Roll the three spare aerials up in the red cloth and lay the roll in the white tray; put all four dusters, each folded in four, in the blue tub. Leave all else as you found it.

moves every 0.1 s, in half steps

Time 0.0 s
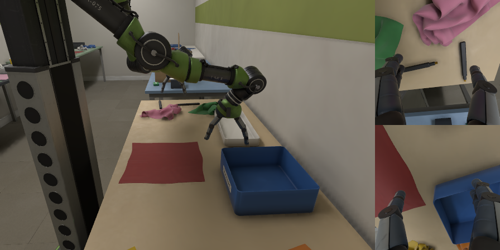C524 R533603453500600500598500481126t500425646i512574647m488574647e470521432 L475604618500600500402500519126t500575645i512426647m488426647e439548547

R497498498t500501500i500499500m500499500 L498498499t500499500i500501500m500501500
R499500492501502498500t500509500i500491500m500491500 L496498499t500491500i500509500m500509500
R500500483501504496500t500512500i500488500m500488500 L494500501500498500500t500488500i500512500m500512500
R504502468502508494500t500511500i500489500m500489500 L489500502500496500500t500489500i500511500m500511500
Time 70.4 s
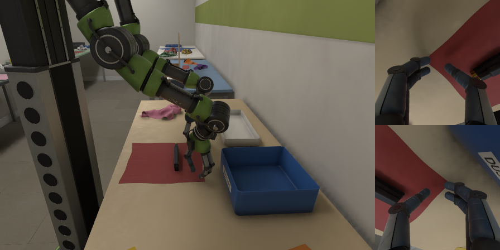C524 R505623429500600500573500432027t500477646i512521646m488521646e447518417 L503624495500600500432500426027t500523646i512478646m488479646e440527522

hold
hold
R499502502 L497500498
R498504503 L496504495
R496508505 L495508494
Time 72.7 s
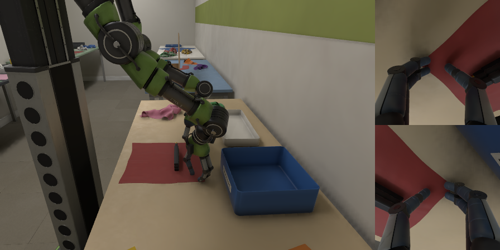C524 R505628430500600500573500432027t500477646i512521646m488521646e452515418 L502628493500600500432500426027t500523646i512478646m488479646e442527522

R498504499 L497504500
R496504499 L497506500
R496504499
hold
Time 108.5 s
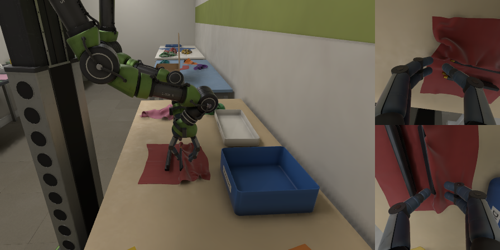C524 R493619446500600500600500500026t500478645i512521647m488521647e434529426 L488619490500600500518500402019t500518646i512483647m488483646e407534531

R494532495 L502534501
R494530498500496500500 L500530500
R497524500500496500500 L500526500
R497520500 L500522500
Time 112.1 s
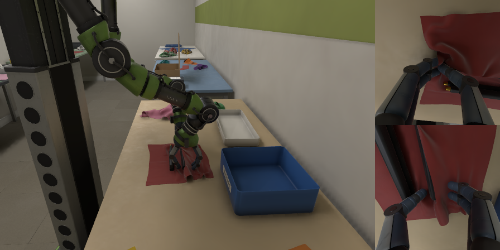C524 R495628445500600500600500504043t500469645i512529646m488529646e442526428 L488628490500600500516500401000t500508644i512499647m488501645e411534529

Rt500492501i500509501m500509501
Rm500507501 Lt500476485
R496506499
Lt500476486
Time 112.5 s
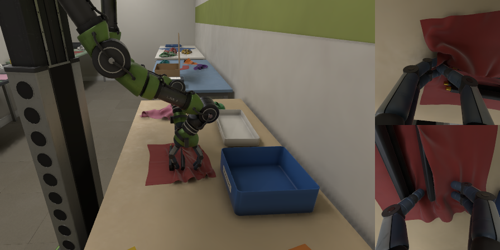C524 R495628445500600500600500504052t500465646i512534646m488534646e442526428 L488628490500600500516500401000t500506643i512499646m488502644e411534529

Rt500498500i500502501m500502501
Rt500499500
R496504499i500501501m500501501
R494500498t500500501i500500501m500500501
R491498498
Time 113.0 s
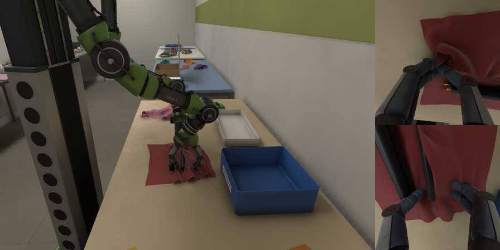C524 R495628445501600500600499504051t500466646i512534647m488534647e441526427 L488628490500600500516500401000t500506643i512499646m488502644e411534529

R488498499t500501500m500499500
R488498499t500501500i500499500m500498500
R488498499
R490498500t500501500i500499500m500498500
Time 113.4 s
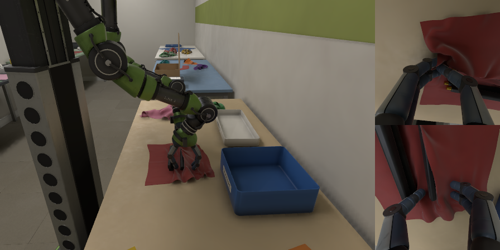C524 R493628445500600500600500504048t500467646i512533647m488533647e440527427 L488628490500600500516500401000t500506643i512499647m488502644e411534529

R490498500i500499500
R490498500i500499499
R488500499t500500499
hold
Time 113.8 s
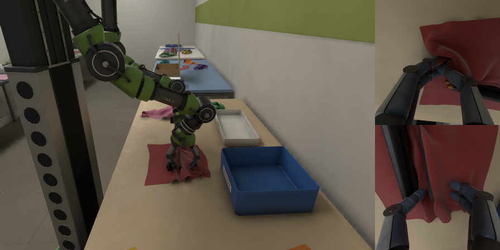C524 R492628445500600500600500504046t500468646i512531646m488532647e438528427 L488628490500600500516500401000t500506643i512499647m488502644e411534529

R493500500
R496498499
R496498499
hold
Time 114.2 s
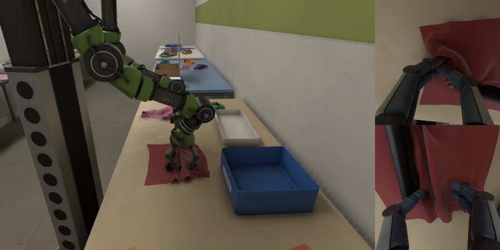C524 R491628445500600500600500504047t500468645i512531646m488532647e437528426 L488628490500600500516500401000t500506643i512499647m488502644e411534529

hold
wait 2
R497498500
R497494500
hold
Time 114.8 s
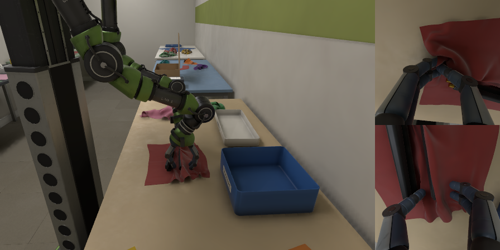C524 R491627445500600500600500504047t500468645i512531646m488532647e436528426 L488628490500600500516500401000t500506643i512499647m488502644e411534529

hold
Rm500499499
R497498500
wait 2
R496498499
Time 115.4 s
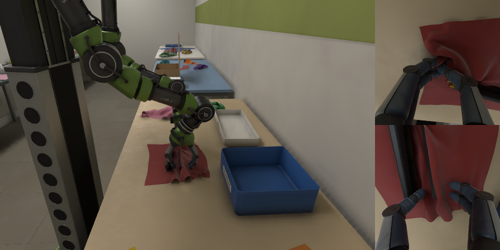C524 R491627445500600500600500504046t500468645i512531646m488531646e436528426 L488628490500600500516500401000t500506643i512499647m488502644e411534529

hold
hold
R497500500
R497500500
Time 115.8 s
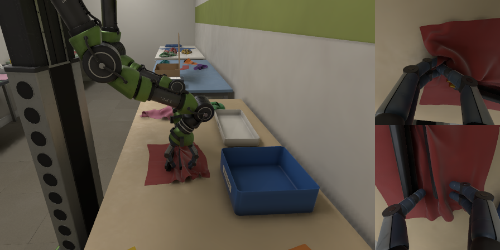C524 R491627445500600500600500504046t500468645i512531646m488531646e435529426 L488628490500600500516500401000t500506643i512499647m488502644e411534529

hold
hold
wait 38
Rt500503500i500496500m500496500
Rt500511500i500488500m500489500
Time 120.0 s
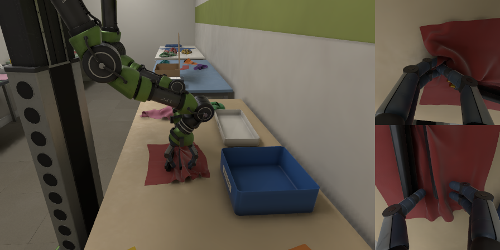C524 R490627445500600500600500504043t500469645i512530646m488529646e435529426 L488628490500600500516500401000t500506643i512499647m488502644e411534529

Rm500489500
Rt500511500i500488500m500489500
Rt500505499i500496499m500496499
Rt500516494i500488496m500488496
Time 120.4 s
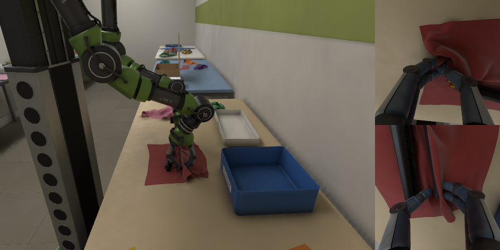C524 R490627445500600500600500504020t500481645i512518646m488518646e435529426 L488628490500600500516500401000t500506643i512499647m488502644e411534529

Rt500525488i500481492m500480492
Rt500524488i500481492m500480492
Rt500519491m500483494
Rt500517492i500484494
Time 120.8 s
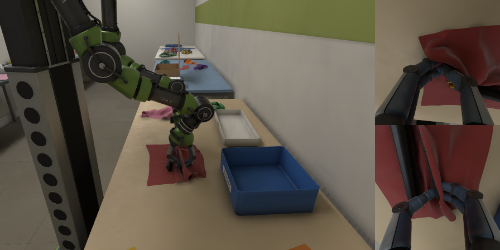C524 R490627445500600500600500504008t500489641i512514645m488514645e435529426 L488628490500600500516500401000t500506643i512499647m488502644e411534529

Rt500516493i500485494m500485494
Rt500515493i500485494m500485494
Rt500513495i500486495m500486495
Rt500512496i500488496m500488496
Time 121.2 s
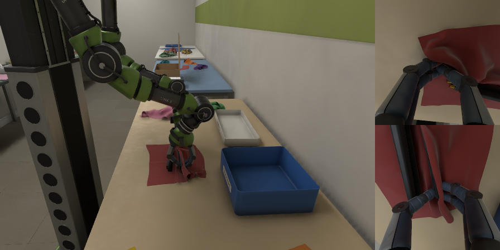C524 R490627445500600500600500504008t500489642i512514645m488513645e435529426 L488628490500600500516500401000t500506643i512499647m488502644e411534529

Rt500511496i500489496m500489496
Rt500510496
Rt500508498i500491497m500492498
Rt500505499i500493498m500494499
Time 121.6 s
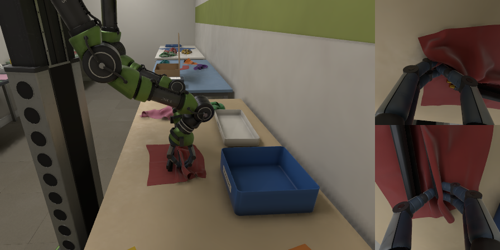C524 R490627445500600500600500504009t500488643i512514646m488513645e435529426 L488628490500600500516500401000t500506643i512499647m488502644e411534529

Rt500504499i500495498m500495499
Rt500503499i500496499m500496499
Rt500502500i500497499m500497499
Rt500500501i500498500m500498500
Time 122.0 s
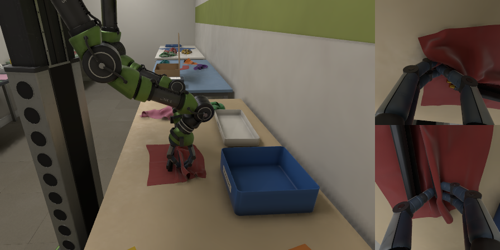C524 R490627445500600500600500504010t500486644i512513646m488513646e435529426 L488628490500600500516500401000t500506643i512499647m488502644e411534529

Ri500499500m500499500
hold
Rt500501500
hold
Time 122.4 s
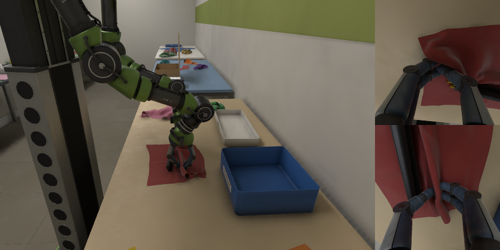C524 R490627445500600500600500504011t500485645i512513646m488514646e435529426 L488628490500600500516500401000t500506643i512499647m488502644e411534529

hold
Rt500501500
Rt500501500i500500501
Rt500501500
hold
Ri500499499m500499500
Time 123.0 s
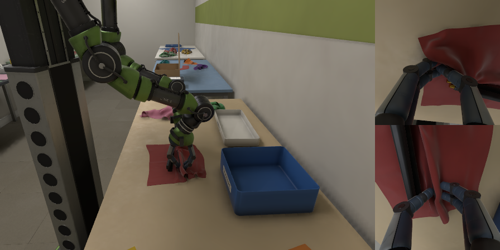C524 R490627445500600500600500504011t500485645i512514647m488514646e435529426 L488628490500600500516500401000t500506643i512499647m488502644e411534529

Ri500499499
hold
hold
hold
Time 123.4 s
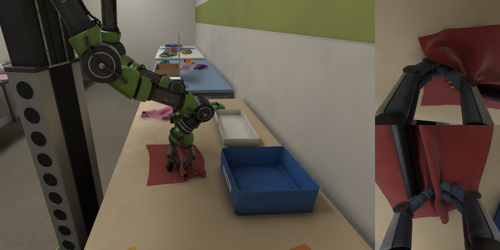C524 R490627445500600500600500504011t500485645i512513646m488514646e435529426 L488628490500600500516500401000t500506643i512499647m488502644e411534529

hold
hold
hold
Rt500501500
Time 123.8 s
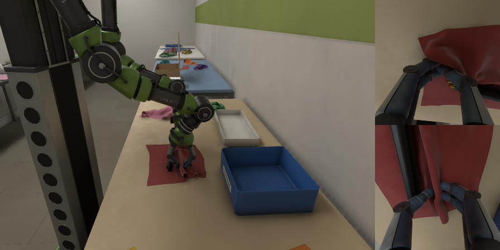C524 R490627445500600500600500504011t500485646i512513646m488514646e435529426 L488628490500600500516500401000t500506643i512499647m488502644e411534529

hold
hold
hold
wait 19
R497498498
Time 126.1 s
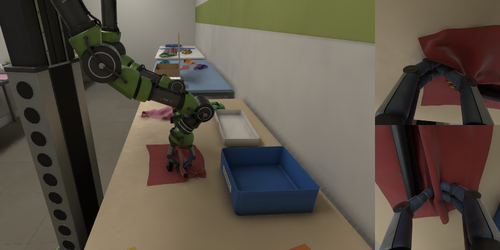C524 R490627445500600500600500504011t500485646i512513646m488514646e435529426 L488628490500600500516500401000t500506643i512499647m488502644e411534529

R498498496
R498498493
R500498490
R500498487
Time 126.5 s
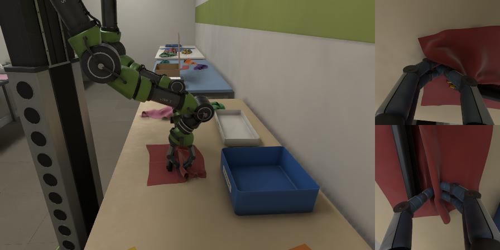C524 R490627444500600500600500504011t500485646i512513646m488514646e435529426 L488628490500600500516500401000t500506643i512499647m488502644e411534529

R498498486
R498498486
R498498486
R499496484
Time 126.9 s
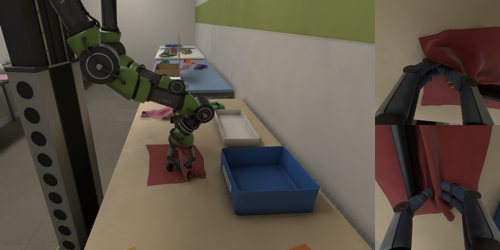C524 R491626442500600500600500504011t500485646i512513646m488513646e434529425 L488628490500600500516500401000t500506643i512499647m488502644e411534529

R499496484
R499498484
R498498486
R498498489
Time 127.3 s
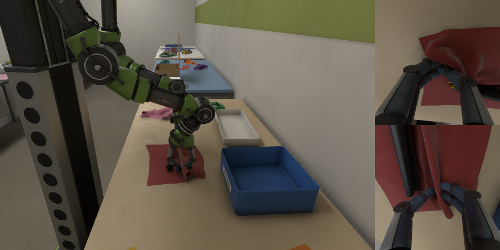C524 R491626439500600500600500504011t500485646i512513646m488513646e434529424 L488628490500600500516500401000t500506643i512499647m488502644e411534529

R498498489
R499498492
R499498492
hold
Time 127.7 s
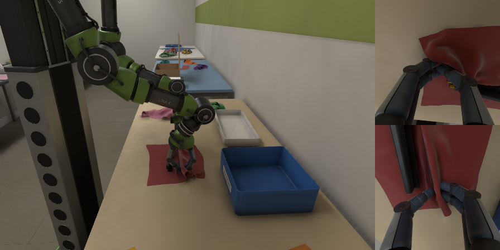C524 R491626438500600500600500504010t500486646i512513646m488513646e434530424 L488628490500600500516500401000t500506643i512499647m488502644e411534529

hold
R498498499
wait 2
R498500503t500497500i500504500m500504500
R498500509t500492500i500508500m500508500
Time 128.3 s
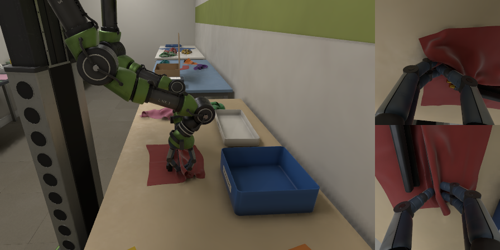C524 R491626438500600500600500504011t500485646i512513646m488513646e433530423 L488628490500600500516500401000t500506643i512499647m488502644e411534529

R498500516
R499500522
R497502528
R496502532
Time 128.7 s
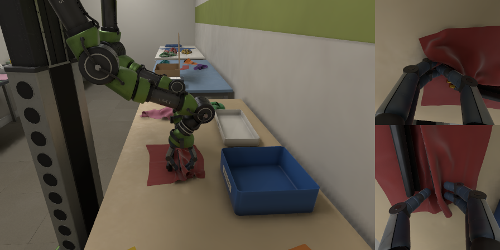C524 R491626441500600500600500504026t500478646i512521646m488521646e434529425 L488628490500600500516500401000t500506643i512499647m488502644e411534529

R496502529
R496502525
R497502520
R498500516
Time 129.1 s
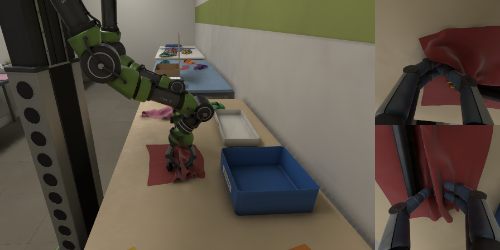C524 R490627445500600500600500504026t500478646i512521646m488521646e435529426 L488628490500600500516500401000t500506643i512499647m488502644e411534529

hold
hold
hold
hold
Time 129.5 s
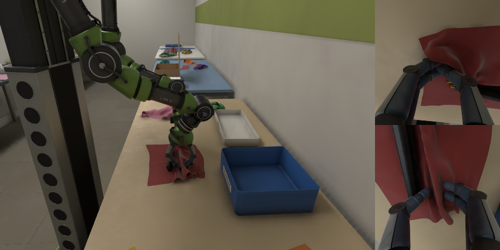C524 R490627446500600500600500504026t500478646i512521646m488521646e435529427 L488628490500600500516500401000t500506643i512499647m488502644e411534529

hold
Rt500502500i500499500m500499500
Rt500506500i500496500m500496500
hold
Rt500506500i500496500m500496500
Rt500506500i500495500m500496500
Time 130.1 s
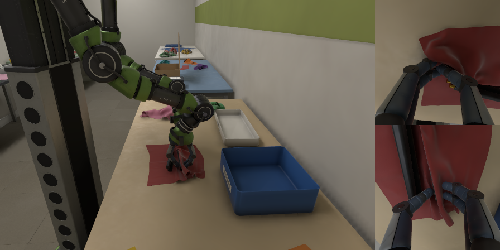C524 R490627446500600500600500504016t500484646i512517646m488517646e435529427 L488628490500600500516500401000t500506643i512499647m488502644e411534529

Rt500506500m500496500
Rt500506500i500495500m500496500
Rt500501499i500495500m500495500
Rt500500499i500495500m500494500
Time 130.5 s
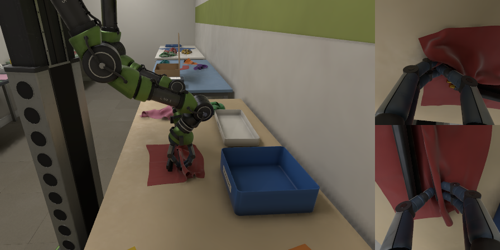C524 R490627446500600500600500504011t500486646i512514647m488515647e435529427 L488628490500600500516500401000t500506643i512499647m488502644e411534529

Ri500494500
Ri500493499m500493499
Ri500493499m500493499
Ri500492499m500492499
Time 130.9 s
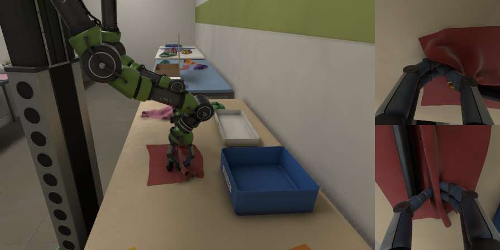C524 R490627446500600500600500504010t500483646i512510648m488511648e435529427 L488628490500600500516500401000t500506643i512499647m488502644e411534529

Rt500503499i500492499m500492499
Ri500496499m500496499
Rt500509497i500493497m500493497
Rt500514495i500490495m500490495
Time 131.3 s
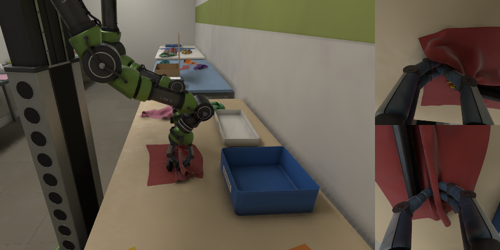C524 R490627446500600500600500504010t500482647i512509648m488509648e435529427 L488628490500600500516500401000t500506643i512499647m488502644e411534529

Rt500517493i500487494m500487494
hold
hold
Rm500485494
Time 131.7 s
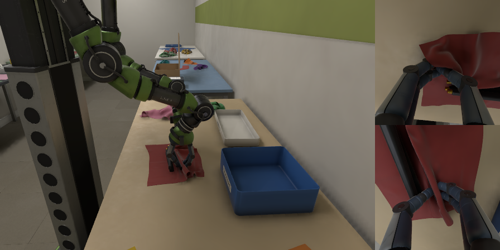C524 R491627447500600500600500504010t500484646i512508648m488513649e436529427 L488628490500600500516500401000t500506643i512499647m488502644e411534529

hold
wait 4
R496500495
R496500492
R496498489
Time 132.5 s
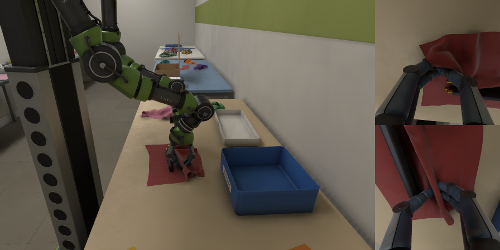C524 R491627446500600500600500504009t500484646i512508648m488513649e436529427 L488628490500600500516500401000t500506643i512499647m488502644e411534529

R495498486
R495498486
R496498485
R498498483
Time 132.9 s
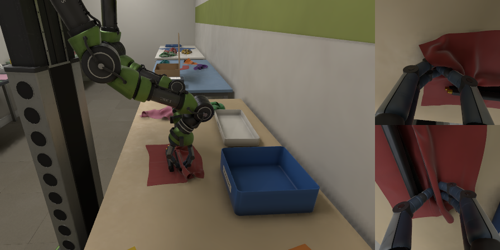C524 R490627445500600500600500504009t500484646i512509648m488512648e435529426 L488628490500600500516500401000t500506643i512499647m488502644e411534529

R499496482
R499496482
R499496482
R497498480
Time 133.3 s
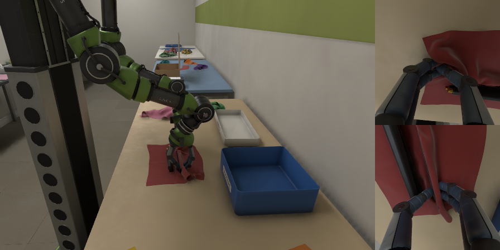C524 R491626443500600501600500504009t500484646i512510648m488511648e434529425 L488628490500600500516500401000t500506644i512499647m488502644e411534529

R496498479
R498498499500500500500 L498498499500500500500
R496500505t500514495
hold
